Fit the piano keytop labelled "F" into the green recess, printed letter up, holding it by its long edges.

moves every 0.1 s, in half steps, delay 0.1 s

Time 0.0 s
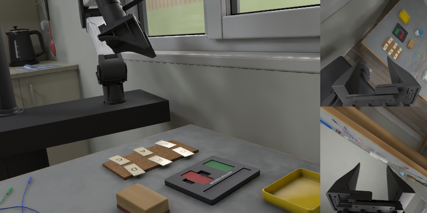C514 R356551364539542418573540556075 L497519456532586462487464408075

hold
L503498494496492504500
L506494484489478509500
L509492473484464515500
L510490463480452519500
L511486453475446521500
L512486449473440521500
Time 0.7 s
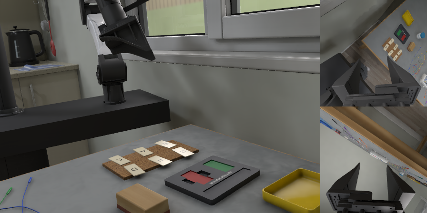C514 R356551364539542418573540556075 L497520454530588464501462407075

L509492446473438524500
L506498440474438528500
L502502436476440529500
L500504435476440529500
L496504434476440529500
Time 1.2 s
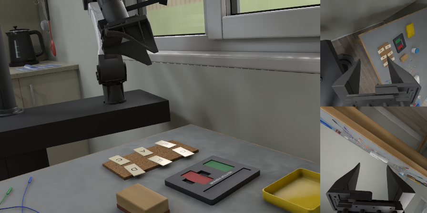C514 R356551364539542418573540556075 L499522446528590467536459416075

L495506435476440529495
L493508434477440528500
L495510435478440526495
L496512436480440525500
L500514441480440525496
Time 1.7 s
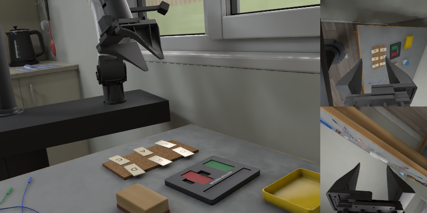C514 R356551364539542418573540556075 L498525437525592470566461436065

L502516439481438526500
L502518439481438526496
L500522435483436525500
L500524432483436525496
L499526431484436523500
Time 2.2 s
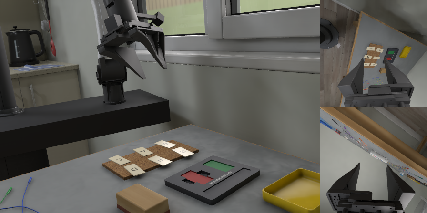C514 R356551364539542418573540556075 L499529428523593473588468464053

L499530431484436523496
L499532431484436523500
L497534432487436523496
L497536432487436523500
L497536429488436522496
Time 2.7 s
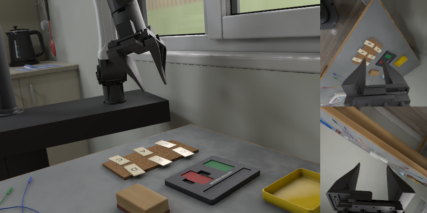C514 R356551364539542418573540556075 L498535418520595476598478497045

L496538431488436522500
L496540431488436522496
L496544431489436520500
L496548431489434520500
L497548432491436519500
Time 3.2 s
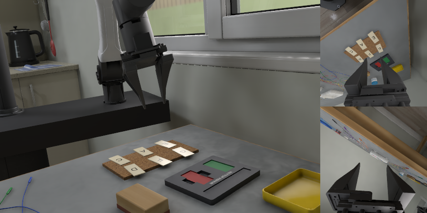C514 R356551364539542418573540556075 L498542407517596479595489530037

L499550434491438519500
L500546438492442517500
L501544443492448514500
L499540450495458512500
L501534460496468510500
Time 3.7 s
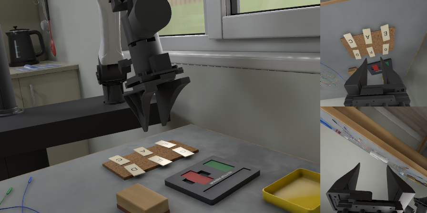C514 R356551364539542418573540556075 L497550398515597482581498558037

L503528467
L503520476497484506500
L503514481
hold
hold
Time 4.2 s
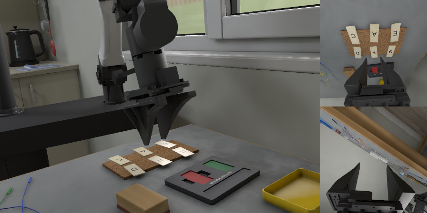C514 R356551364539542418573540556075 L497554395514598484575500566037

hold
L505510488
L512518484496500502500
L516530480
L516546485
L512560492500500503500
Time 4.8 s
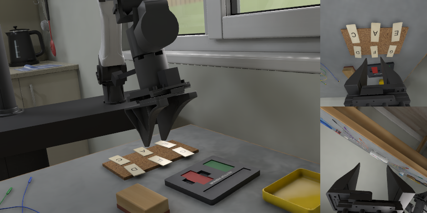C514 R356551364539542418573540556075 L498555394514598483574501567037

L507562498502498504500
L500562506
L496556510
L498546511504496504500
L498534509
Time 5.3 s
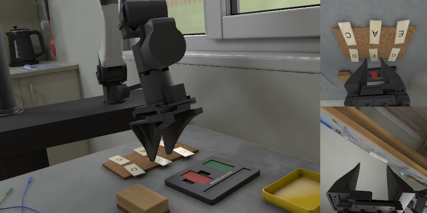C514 R356551364539542418573540556075 L499562393514598484574501567037

L499530507
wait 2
L499530507503498506497
hold
L499530507503498506497
hold
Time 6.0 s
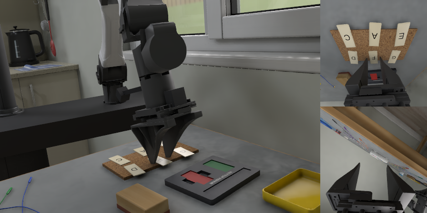C514 R356551364539542418573540556075 L499563394514598484574501568031

L496530507503498503497
hold
L495530506502498504497
hold
L495530506503498506497
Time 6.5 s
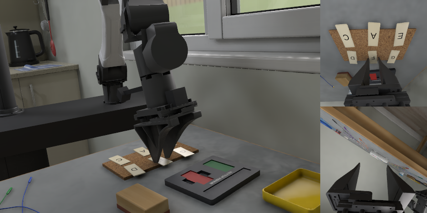C514 R356551364539542418573540556075 L499563394514598484574501568025

hold
L493530505503498506497
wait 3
L504484493494500500500
L516448480487502496500
L540444466486504495500
L563450452
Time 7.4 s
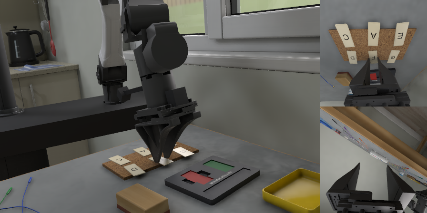C514 R356551364539542418573540556075 L500562393514598483574501568021

L594454440486502492500
L609474440490500493500
L606508459498500496500
L588530481506500500500
L568538494507500501500
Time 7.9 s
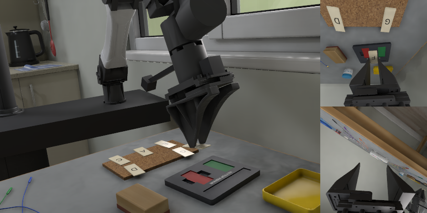C514 R356551364539542418573540556075 L519553380521594472572504569021

L545534498506500503500
L527532500506500505500
L511532502506502505500
L502534504507502507500
L496534507
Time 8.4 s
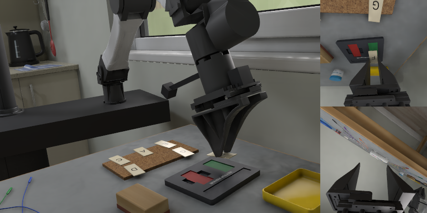C514 R356551364539542418573540556075 L525557379522594474572503570021

hold
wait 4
L492528512507504507500
L484540520512504511500
L482546522
L484548520513504509500
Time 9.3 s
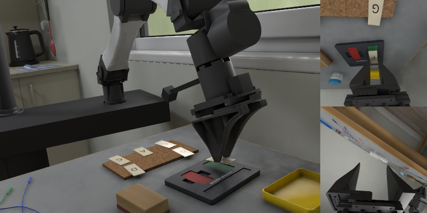C514 R356551364539542418573540556075 L524559380520595476572503569021

L485546519513502509500
L488544519
L488540516
L491536513
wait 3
L491536513507502507505
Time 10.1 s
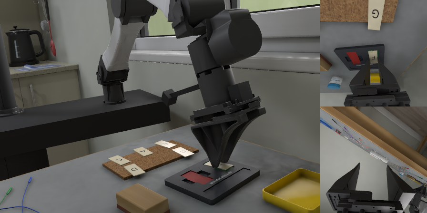C514 R356551364539542418573540556075 L524562381519596478572502569021

hold
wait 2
L492514512504502504500
L496474507499502501500
L497442506497502500504
L495416512499502501500
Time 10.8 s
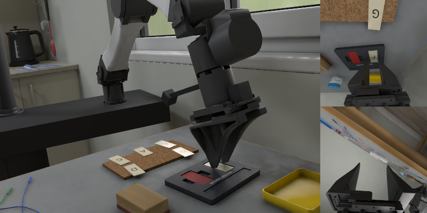C514 R356551364539542418573540556075 L524562381518596477572503569029

L489388515501502501515
L482358511499500501500
L481346509496500499515
L482352513496500496500
L485376513494498495515
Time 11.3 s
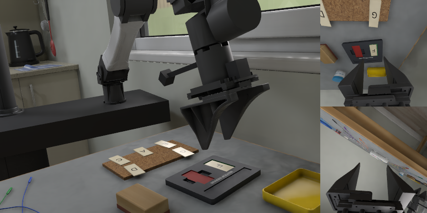C514 R356551364539542418573540556075 L523547382518596478572502569060

L488408510
L489438506497498494500
hold
hold
hold
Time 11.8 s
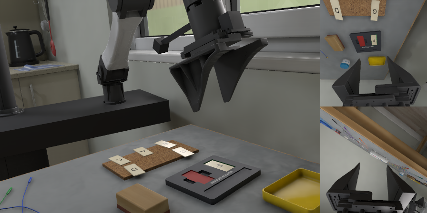C514 R356551364539542418573540556075 L522536382520595476572503569075

hold
L497474503497498497500
hold
hold
L499474501
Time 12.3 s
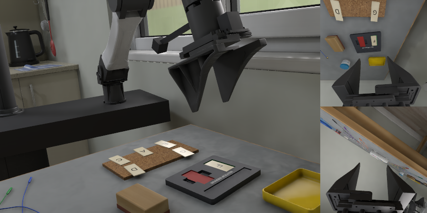C514 R356551364539542418573540556075 L521536382520595476572502569075

hold
hold
hold
hold
hold
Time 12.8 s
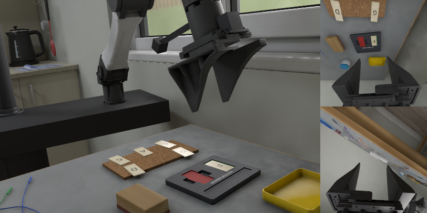C514 R356551364539542418573540556075 L521536383519595476572502569075

done
